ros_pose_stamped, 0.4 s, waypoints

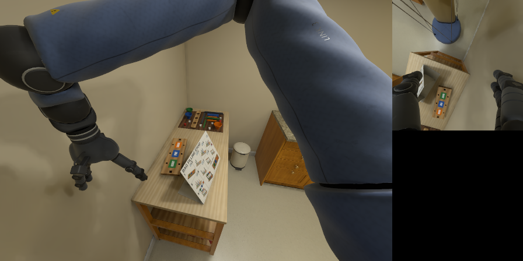R 422 233 503, 0 0 -100, 0 100 0, 152, tips 0 -92 177, 15 90 178, -15 90 178. Base. Head -6 36. Camera 144 -8 887, 80 -9 -60, -11 -99 0
pose: {position: {x: 0.4216, y: 0.2331, z: 0.5030}, orientation: {x: 0.000, y: -1.000, z: 0.000, w: 0.002}}
gripper: {position: 0.1523}
thumb: {thumb_x: 0.0000, thumb_y: -0.0918, thumb_z: 0.1767}
index: {index_x: 0.0152, index_y: 0.0902, index_z: 0.1782}
middle: {middle_x: -0.0152, middle_y: 0.0902, middle_z: 0.1782}
base: {forward: 0.0000, left: 0.0000, turn_left: 0.000}
head: {pan: -0.107, tilt: 0.635}

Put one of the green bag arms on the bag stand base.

pose: {position: {x: 0.4216, y: 0.2316, z: 0.5034}, orientation: {x: 0.000, y: -1.000, z: -0.001, w: 0.001}}
base: {forward: -0.0163, left: -0.0980, turn_left: 0.008}
